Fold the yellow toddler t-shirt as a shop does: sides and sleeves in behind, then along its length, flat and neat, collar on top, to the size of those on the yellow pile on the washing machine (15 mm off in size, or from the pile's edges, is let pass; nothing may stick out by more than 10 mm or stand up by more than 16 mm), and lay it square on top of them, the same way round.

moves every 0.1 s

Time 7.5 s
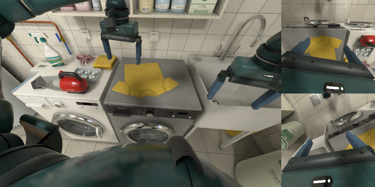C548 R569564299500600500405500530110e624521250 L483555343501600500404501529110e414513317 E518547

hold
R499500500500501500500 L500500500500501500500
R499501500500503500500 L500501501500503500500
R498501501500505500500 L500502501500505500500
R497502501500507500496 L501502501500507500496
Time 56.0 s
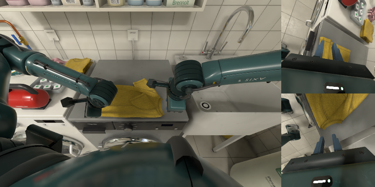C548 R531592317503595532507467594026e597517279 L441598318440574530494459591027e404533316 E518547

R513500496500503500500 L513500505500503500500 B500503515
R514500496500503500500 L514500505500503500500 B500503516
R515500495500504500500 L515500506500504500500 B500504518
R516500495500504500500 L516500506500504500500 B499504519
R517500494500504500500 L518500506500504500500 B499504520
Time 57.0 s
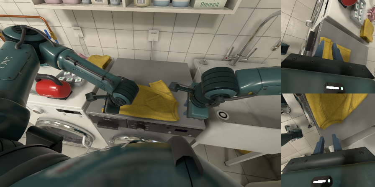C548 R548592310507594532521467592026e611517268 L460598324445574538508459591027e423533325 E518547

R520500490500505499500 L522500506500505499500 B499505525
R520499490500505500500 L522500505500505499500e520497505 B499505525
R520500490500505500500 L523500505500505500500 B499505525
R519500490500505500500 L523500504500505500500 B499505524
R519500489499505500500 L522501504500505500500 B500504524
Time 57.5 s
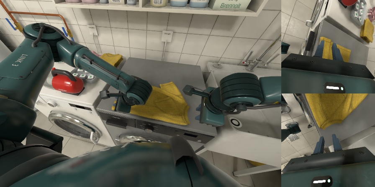C548 R559592305510594532530467590026e618518259 L472598327449574543516460590027e434533328 E518547

R519500489499505500500 L522500503500505500500 B500504524
R518500489500505500500 L523500503500505500500 B499505525
R517500489500504500500 L522500502500505500500 B499505524
R516500488500504500500e509500481 L520500502500504499500 B499505523
R517500489500505500500 L520500502500504499500 B499504521
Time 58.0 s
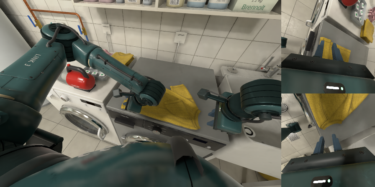C548 R568592299512594530537467587026e624519249 L483598328453574547524459588027e444533329 E518547

R516500490500505500500 L519500501500504500500 B499504520
R514500489500504499500 L519500500500504500500 B499504520
R513500490500503499500 L517500500500504500500 B499504519
R512500491500503500500 L515500501500504500500 B500503517
R511500491500503500500 L514500500500503500500 B500503516
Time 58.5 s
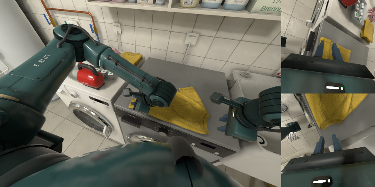C548 R575592294515594530543467584026e628521240 L493598328456574550530460586027e452534329 E518547

R510500492500503500500 L514500500500503500500 B500503514
R508500493500503500500 L512500500 B499502513
R507500494 L510500500500502500500e509497499 B499502511
R507500495500502500500 L508500500500502500500 B500502509
R505500496 L507500500 B500502507
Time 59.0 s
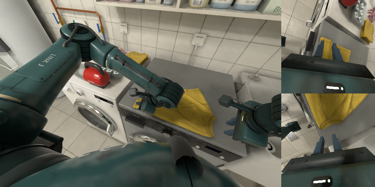C548 R579592290516594529546467582026e630523234 L498598328458574552533460585027e456533328 E518547

R503500497 L505500500500501500500 B500501506
R503500497500501500500 L503500499500501500500 B500500504
L502500500
hold
hold
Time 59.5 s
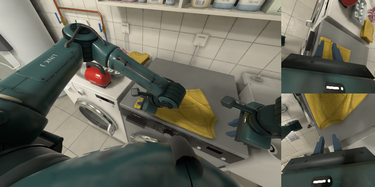C548 R580592289516594529547467582026e631524232 L499598328458574552534460585027e457533328 E518547

hold
R500501503500500501518 L501501502499500499518
R501502507 L502501505e498493500
R501503512499501502500 L503502508498500498500e499489499
R501503515499501503504 L505502510497501497508e498490499
R501504519499501504500 L506503513496501496500e496488499
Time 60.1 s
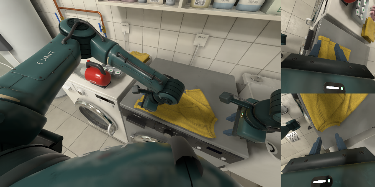C548 R580593293514595528549469582044e630523234 L500599331460576551534461586045e457530328 E518547

R501505522499501504500 L507504515496501496500e495487499
R502506526499501504500 L508504518495501495500e492494500
R502507528499501505500 L509504519494501494500e490500501
R502507530499501506497 L509505520493502494500
R503507531499501506500 L510505521493502494497
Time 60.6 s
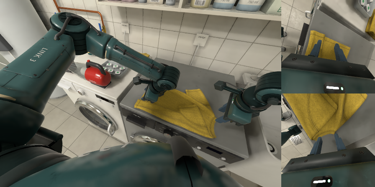C548 R581596308506597525553476581041e628524242 L505601341469585543532467589044e453527328 E518547

R503507531500501506500 L510505521493502494500
R502507531500501506500 L510505521493502494500
R502507531499501506500 L509505520493503495500
R502507531499501505500 L510504520493503495500
R502507530500501505497e491504519 L509505520493502495500
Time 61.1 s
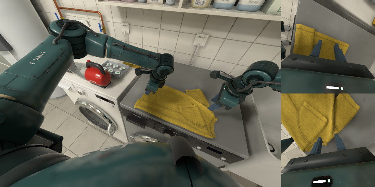C548 R583599323496597523557483581041e625527252 L510603351479592533533475591041e450531329 E518547

R502507530500501506500 L509505520493502495497
R502506531499501506500 L510504520492503495500
R502507531499501506500 L510505520492503495500
R503507531500501505500 L510505520492503495500
R503507531500501505500 L509505520492504495500
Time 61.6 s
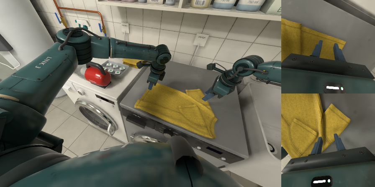C548 R584603341486597522559491580038e619532262 L515606363489598519536486592038e452537329 E518547

R502506531500501506500 L510504520493504495500
R502506530500501506497 L509504519493503496500
R502506527500501505500 L508503517493503497500
R502506524500500504500 L507503515493503497497
R501504520500500503500 L506503513495503497500
